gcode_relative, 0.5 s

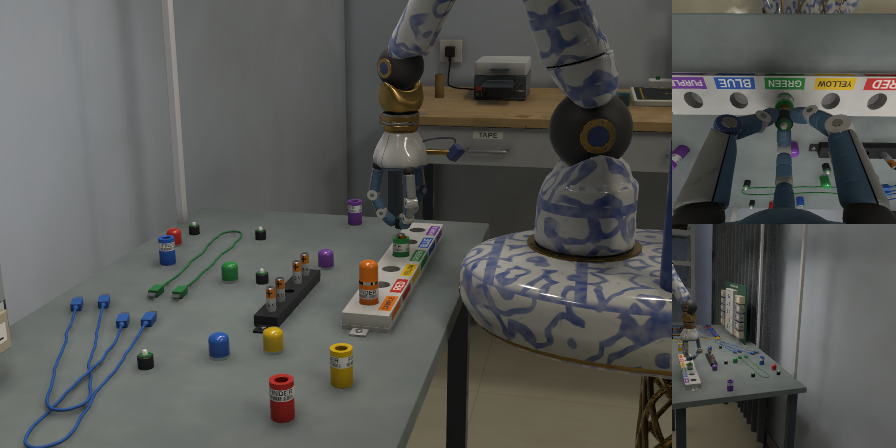R 354 -120 90, 0 -1 -100, 49 87 -1, 15, tips 0 -15 146, 14 8 145, -13 8 146. Base. Camera 61 1266 489, 27 -92 -28, -96 -28 -2

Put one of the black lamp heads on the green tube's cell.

G91 G1 X-0.1 Y-0.2 Z-15.6 A-0.1 B0.2 C0.0 S4.4
M100 (thumb) 0.0 -7.0 3.0
M100 (index) 7.8 4.9 4.4
M100 (middle) -7.8 5.2 4.5
